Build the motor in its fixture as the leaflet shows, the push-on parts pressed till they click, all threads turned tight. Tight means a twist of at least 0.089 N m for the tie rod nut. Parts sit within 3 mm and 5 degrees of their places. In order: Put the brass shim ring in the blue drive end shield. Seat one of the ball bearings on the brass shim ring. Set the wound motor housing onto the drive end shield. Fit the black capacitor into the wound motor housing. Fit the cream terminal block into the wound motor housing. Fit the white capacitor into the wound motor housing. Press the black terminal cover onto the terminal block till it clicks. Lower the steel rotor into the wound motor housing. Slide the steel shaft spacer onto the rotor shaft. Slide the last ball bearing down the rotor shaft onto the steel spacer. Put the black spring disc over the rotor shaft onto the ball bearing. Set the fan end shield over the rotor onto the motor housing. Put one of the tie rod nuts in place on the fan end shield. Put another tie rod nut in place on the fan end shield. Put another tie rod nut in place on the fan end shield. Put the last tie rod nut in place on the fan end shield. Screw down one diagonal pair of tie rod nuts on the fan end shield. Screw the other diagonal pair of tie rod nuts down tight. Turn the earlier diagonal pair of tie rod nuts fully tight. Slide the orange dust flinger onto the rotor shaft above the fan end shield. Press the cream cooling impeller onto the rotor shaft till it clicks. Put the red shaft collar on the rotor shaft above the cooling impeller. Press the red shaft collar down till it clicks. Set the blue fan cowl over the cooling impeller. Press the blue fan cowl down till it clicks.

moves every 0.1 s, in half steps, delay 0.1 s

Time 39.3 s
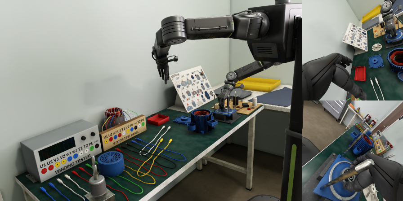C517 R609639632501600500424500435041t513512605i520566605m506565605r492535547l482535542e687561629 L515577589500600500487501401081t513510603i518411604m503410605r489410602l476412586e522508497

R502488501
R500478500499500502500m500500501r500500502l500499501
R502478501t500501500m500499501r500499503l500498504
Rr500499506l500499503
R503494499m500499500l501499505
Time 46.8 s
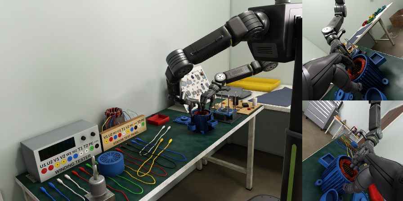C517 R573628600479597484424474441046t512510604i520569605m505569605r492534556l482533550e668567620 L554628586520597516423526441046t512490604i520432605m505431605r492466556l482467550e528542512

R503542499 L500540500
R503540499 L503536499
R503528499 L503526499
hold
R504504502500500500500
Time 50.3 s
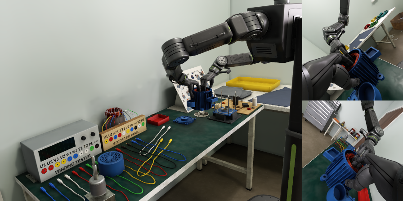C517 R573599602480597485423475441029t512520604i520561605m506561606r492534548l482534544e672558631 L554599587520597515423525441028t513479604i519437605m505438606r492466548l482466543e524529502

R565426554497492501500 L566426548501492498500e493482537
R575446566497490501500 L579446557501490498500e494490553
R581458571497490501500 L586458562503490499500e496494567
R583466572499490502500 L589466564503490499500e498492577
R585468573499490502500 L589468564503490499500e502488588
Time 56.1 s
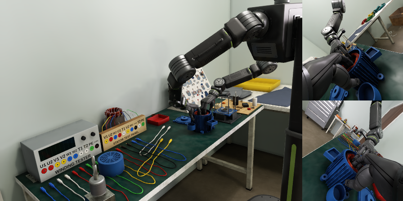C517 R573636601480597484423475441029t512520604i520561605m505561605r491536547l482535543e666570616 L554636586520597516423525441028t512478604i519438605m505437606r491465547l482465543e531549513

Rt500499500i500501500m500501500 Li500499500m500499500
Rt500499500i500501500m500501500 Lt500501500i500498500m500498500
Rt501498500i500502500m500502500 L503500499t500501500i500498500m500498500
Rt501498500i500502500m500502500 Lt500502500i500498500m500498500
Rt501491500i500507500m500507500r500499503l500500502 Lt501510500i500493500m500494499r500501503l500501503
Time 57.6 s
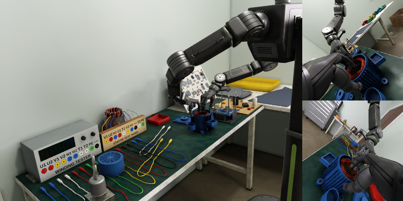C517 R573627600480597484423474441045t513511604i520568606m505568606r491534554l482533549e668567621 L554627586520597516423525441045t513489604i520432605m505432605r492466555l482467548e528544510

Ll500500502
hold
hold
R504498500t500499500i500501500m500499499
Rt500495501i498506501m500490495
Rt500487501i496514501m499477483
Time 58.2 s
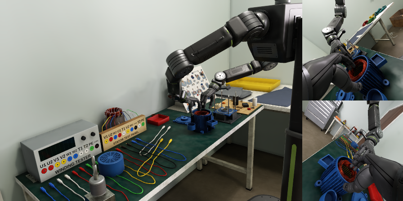C517 R573625600480597484423474441045t513511604i520568606m505567605r491534555l482533550e668566621 L554625586520597516423526441045t513489604i520432605m505432605r492466555l482467550e528543510

Rt500482499i494518498m500472468
Rt500484498i494514497m501480465
Rm501491475
hold
Rm500500495
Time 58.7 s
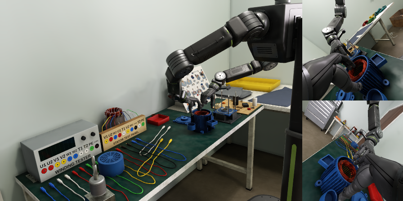C517 R573625600480597484423474441060t512490603i513588604m505537566r491534555l482533550e669566621 L554625586520597516423526441045t513489604i520432605m505432605r492466555l482467550e528543510

Rm500500498
R507484504498506499500t500505501i500494501 L497484501497496501500
R514458511496516500500t500510501i500489501 L486462502496488500500
R526438524491526500500t500513501i500489501 L470438501492478503500
R538432536485536499500t500513500i500488500 L456424503489470504500e478438476
R547436550483542498500t500511500i500494500 L442416505487464505500
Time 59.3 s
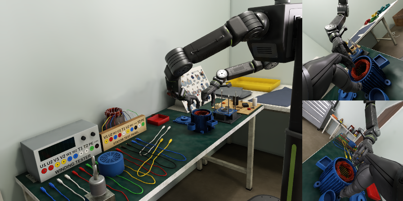C517 R574620602479596483419473448047t513499605i513579605m505537563r491534555l482533550e673565624 L551621586519597515427524436045t513489604i520432605m505432605r492466555l482467550e526539508

R552442559481544497500t500505500i500495500 L432412507486460506500
R556446567479544497500t500504500i500496500 L426408506486458506500
R559448575477544498500t501515499i501484499m500500498r500500499l501500499 L423406507486458506500
R562452582475542497500t500501500i500497500m500500499r500500501l501500500e576468517 L421404506486460506500
R565456590475542497500t501515498i501485498m500500498r500500499l500500499 L420406508487460509500
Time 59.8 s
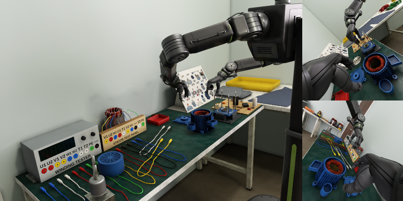C517 R584608615475594477407470479028t513511605i513567605m505537562r491534555l482533550e690560630 L536602587511599509447514416045t513489604i520432605m505432605r492466555l482467550e523525501

R568462598475542497500t500494500i500506500m500500501r500500501l500500501 L422408509487458509500
R568472602475542497500 L427414509488458512500
R571482601475542497500 L434420508490460511500
R572494600476540495500 L441430507493462510500
R573510591476540495500 L458450504495470506500
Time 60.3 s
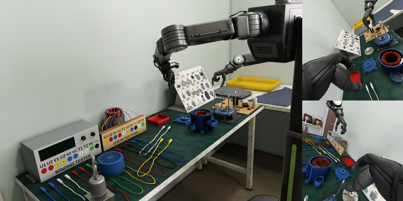C517 R596601633469590470405471511027t513513604i513566605m505537562r491534555l482533550e705554632 L521585588504600502471503404045t513489604i520432605m505432605r492466555l482467550e523515497

R571526582474542494500 L477470502
R573550569474542494500
R573572556475542492500
R570592539477540493500e520518477
R569610523477540493500e512528470 Le500494504
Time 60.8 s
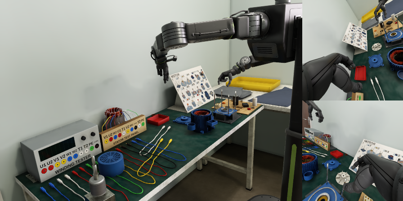C517 R612607652462585462413482547030t513510604i513568605m505537562r491534556l482533550e714553629 L514577589500600500486500401045t513489604i520432605m505432605r492466555l482467550e523513496

R565622512478538494500e503538466
R560628500481536493500e493550459
R549624495484530492500e483554458 L503500499
R537610493486524493500e473554460
R523582494491516496500e472542471
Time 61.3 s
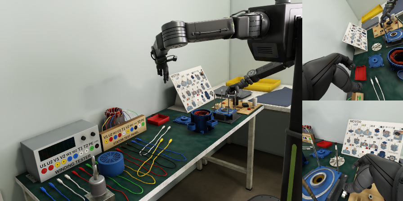C517 R625632655456580460429495570030t513510604i513568605m505537562r491534556l482533550e715561621 L514577589500600500486500401045t513489604i520432605m505432605r492466555l482467550e523513497

R513548495e482524482
R506520496499504497500e492510494
Re496502500
hold
hold
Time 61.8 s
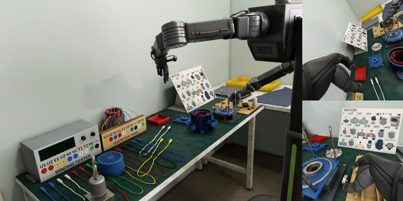C517 R628643655455580460434500575030t513510604i513568605m505537562r491534556l482533550e712567617 L514577589500600500486500401045t513489604i520432605m505432605r492466555l482467550e522513497

hold
hold
R495516497
R489532495
R485540490502500501500
R487538491
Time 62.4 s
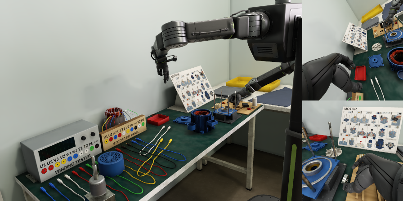C517 R627645654455580460434500575030t513510604i513568605m505537562r491534556l482533550e709568616 L514577589500600500486500401045t513489604i520432605m505432605r492466555l482467550e522513497

R489534490
R493530492
R496520494
hold
hold
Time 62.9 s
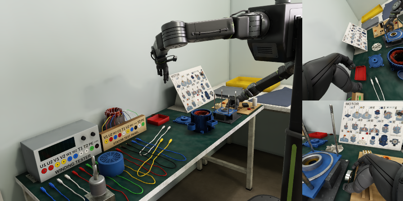C517 R625652653455580460434499575030t513510604i513568605m505537562r491534556l482533550e703573613 L514577589500600500486500401045t513489604i520432605m505432605r492466555l482467550e522513497

hold
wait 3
Rt500506500i500495500
hold
Rt500506500
Rt500504500i500496500
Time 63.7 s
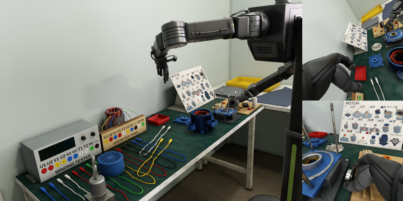C517 R624653653455580461434499575023t513515604i513564605m505537562r491534556l482533550e702573612 L514577589500600500486500401045t513489604i520432605m505432605r492466555l482467550e522513497

Rt500504500i500496500
Rt500504500
Rt500501500i500499500
Rt500507499i500493499m500500499r500500499l500500499
Rt500512497i501487497m500500497r500500497l501500498
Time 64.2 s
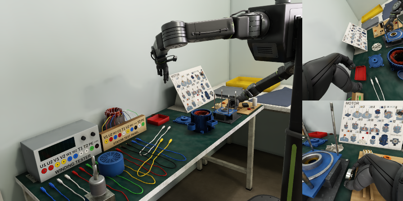C517 R624652653455580461434499575020t513517605i513562605m505537562r491534556l482533550e702573612 L514577589500600500486500401045t513489604i520432605m505432605r492466555l482467550e522513497

Rt501514497i502486497
R503492499t501515497i502485497m500500497l501500498
R503478499m500500497r500500498l501500498
R502454501r500500498
R501430503503498499500m500500497r500500498l500500498
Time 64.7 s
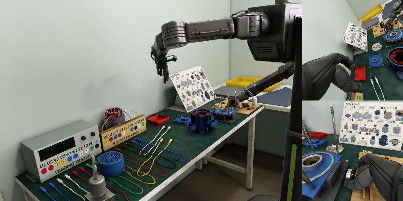C517 R625651653455580461434500575018t513519605i513561605m505537558r492534552l483533547e704573613 L514577589500600500486500401045t513489604i520432605m505432605r492466555l482467550e522513497

R503414504511492496500e555432556
R508410506521484493500t501515496m500500498r500500498l500500498
R512420508529478487500m500500498r500500498
R513432509532474484500
R514446507536472482500
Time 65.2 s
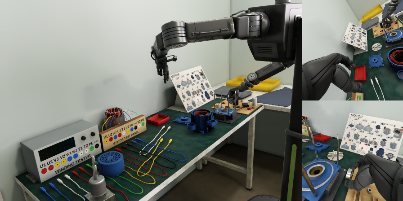C517 R626635655463587468427494568018t513519604i513561605m505537554r492533550l482533545e714559624 L514577589500600500486500401045t513489604i520432605m505432605r492466555l482467550e522513497

R516460503536472480500m500501499r500501498l500501499
R519474498536474480500
R520484496537476478500
R521494493537478478500
R524504492540480477500
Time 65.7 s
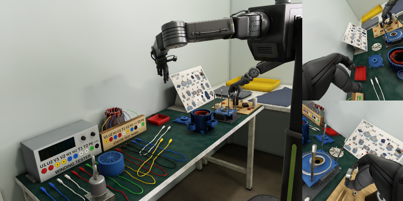C517 R630628656481597487414490551018t513519604i513561605m505538553r492534548l482534544e719551627 L514577589500600500486500401045t513489604i520432605m505432605r492466555l482467550e522513497

R528512489541482475500
R529518487541486475500
R529522485542492474500
R531526482542496474500
R532526480544498475500t502514496m500500499r500501499l500501499
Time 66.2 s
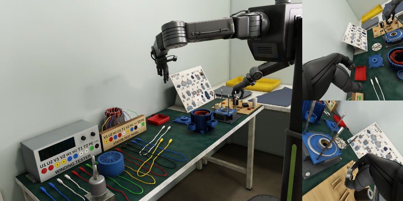C517 R636632654499599515408493539018t513519604i513561605m505538553r492534548l482534544e722556621 L514577589500600500486500401045t513489604i520432605m505432605r492466555l482467550e522513497

R532528480544500475500
R532528480545502477500
R531530477545504477500
R530532475545504477500
R529536472545504477500
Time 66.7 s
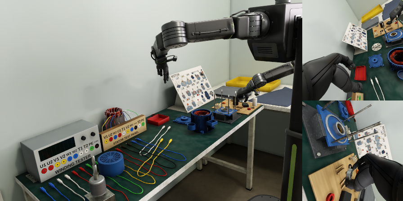C517 R643638651515588545407497538018t513519604i513561605m505538552r492535547l482535543e724565610 L514577589500600500486500401045t513489604i520432605m505432605r492466555l482467550e522513497

R526542475539502479500
R519550480528500483500
R511546487519498489500
R506530492
R502514496503500499500
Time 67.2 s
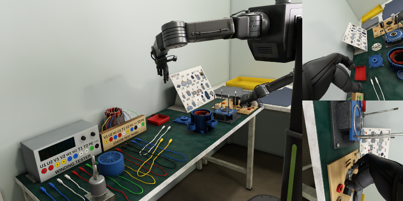C517 R648647648526573563408500538018t514519604i513561605m505538552r492535547l482535543e721573599 L514577589500600500486500401045t513489604i520432605m505432605r492466555l482467550e522513497

hold
R503500499
hold
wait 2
R503512499
R504526497
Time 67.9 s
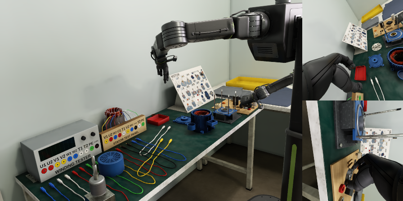C517 R648648648526573563408500538018t514519604i513561605m505538552r492535547l482535543e720574598 L514577589500600500486500401045t513489604i520432605m505432605r492466555l482467550e522513497

R504530497e485508499
R504526497
hold
hold
hold
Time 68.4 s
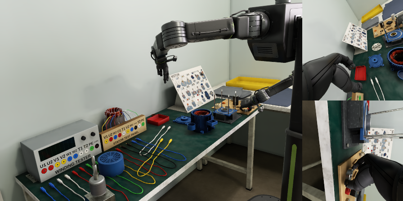C517 R648652648526573563408500538018t514519604i513561605m505538552r492535547l482535543e718575597 L514577589500600500486500401045t513489604i520432605m505432605r492466555l482467550e522513497

hold
Rt500507499i500492499
Rt501500500i500499500
Rt500499500i500501500
Rt500498500i501501500
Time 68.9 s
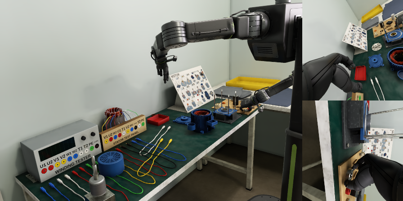C517 R648653648526573563408500538020t514518604i513562606m505538552r492535547l482535543e718575597 L514577589500600500486500401045t513489604i520432605m505432605r492466555l482467550e522513497

Rt500498500i501502500
Rt500498500i500503500
Rt499495500i499504500m500499504r500500503l500499503
Rm500500505r500499503
Rm500500506r500499506l500499505
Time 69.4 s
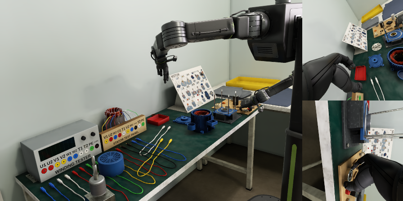C517 R648653648526573563408500538025t513514604i513566606m505537554r492535548l482534544e718575597 L514577589500600500486500401045t513489604i520432605m505432605r492466555l482467550e522513497

Rm500500505
R501492498m500500504
R501478498495500502500m500499503r500500502l500500501
R502464501488500505500m500500502l500500501
R503458504478500509500r500500502l501499502
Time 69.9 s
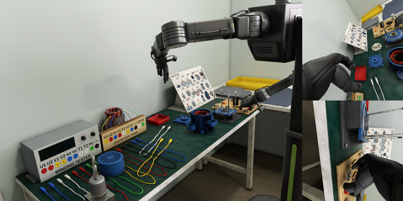C517 R648651647526574562408500538028t513512604i513567606m505537561r492534554l482534548e718575598 L514577589500600500486500401045t513489604i520432605m505432605r492466555l482467550e522513497

R505458504470500512500m500500501
R505460504466500515500
R504468502471500515500
R502478501482500509500
hold
